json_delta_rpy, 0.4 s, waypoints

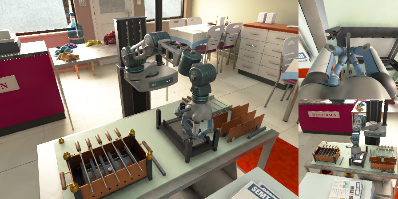R 684 -106 103, 0 -1 -100, -68 73 -1, 13, tips 0 -16 156, 16 0 156, 0 16 156, -16 0 156. Base. Camera 1155 -561 623, -78 40 -49, 48 88 -3

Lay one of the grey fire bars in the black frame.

{"arm": {"position": {"x": -0.9, "y": 0.6, "z": -13.7}, "rotation": {"roll": 0.0, "pitch": 0.0, "yaw": 0.1}, "grip": 0.00, "thumb": {"thumb_x": 0.0, "thumb_y": 12.3, "thumb_z": -6.8}, "index": {"index_x": -19.9, "index_y": 0.0, "index_z": -10.9}, "middle": {"middle_x": 0.0, "middle_y": -19.4, "middle_z": -10.7}, "ring": {"ring_x": 19.1, "ring_y": 0.0, "ring_z": -10.6}}}
